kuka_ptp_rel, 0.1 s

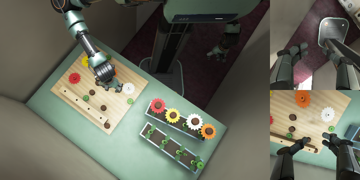R joints -33 63 125 50 -76 -46, 288 -380 179, 2 1 -100, 21 98 1, 39, tips 0 -28 145, 12 27 146, -12 27 147. L joints -59 3 114 0 -55 93, 54 254 12, 0 3 -100, 1 -100 -3, 39, tips 0 29 145, 12 -28 147, -12 -28 147. Torso joints 932. Base. Camera 562 -271 1168, -25 1 -97, 2 100 1

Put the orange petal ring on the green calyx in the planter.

R: PTP_REL {A1 -3.73, A2 -0.42, A3 -0.61, A4 -2.29, A5 3.39, A6 0.12}
R: GRIP(38.7)
L: GRIP(39.7)
